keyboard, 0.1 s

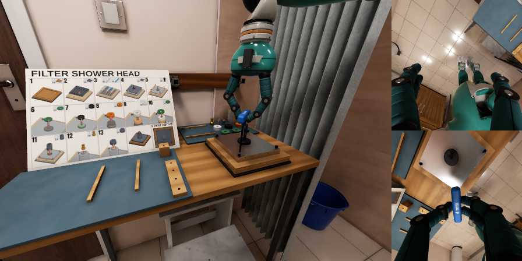R 118 90 330, -1 100 0, 84 1 -54, 10, tips 0 -14 145, 12 13 146, -12 14 146. L -298 -139 -91, 0 100 0, 62 0 78, 126, tips 0 75 145, 12 -74 147, -12 -74 147. Base. Head -52 22. Camera 250, 0 37 93, 100 0 0

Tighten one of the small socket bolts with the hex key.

R> f2 w1 x10
